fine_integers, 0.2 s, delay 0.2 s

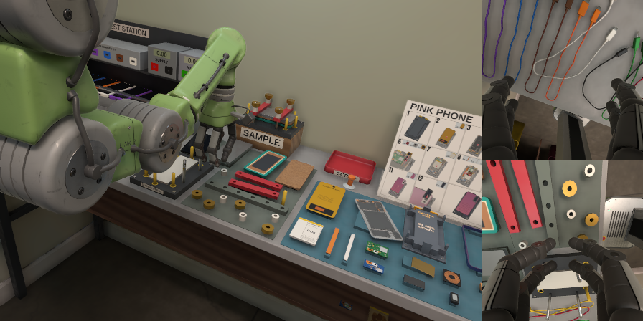R 531 -99 100, -1 0 -100, -100 -5 1, 16, tips 18 -16 147, 18 16 146, -18 16 147, -18 -16 147. L 496 480 146, 0 0 -100, 50 -87 0, 126, tips 18 74 147, 18 -74 147, -18 -74 147, -18 74 147. Base. Camera -100 -525 498, 77 43 -46, 54 -84 11
53111,-9914,10029,22748,-21633,-109,1634,1844,-1625,14654,1842,1609,14631,-1842,1635,14650,-1842,-1641,14654,49613,47987,14558,30354,8072,-17,12610,1842,7400,14658,1842,-7407,14654,-1842,-7407,14654,-1842,7406,14654,0,0,0

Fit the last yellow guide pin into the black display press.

58147,-19427,10017,11928,-29031,-75,1637,1844,-1634,14653,1842,1621,14626,-1842,1694,14659,-1842,-1651,14650,49620,47982,14548,30358,8073,-38,12610,1842,7400,14657,1842,-7408,14654,-1842,-7407,14654,-1842,7407,14654,7,7,0
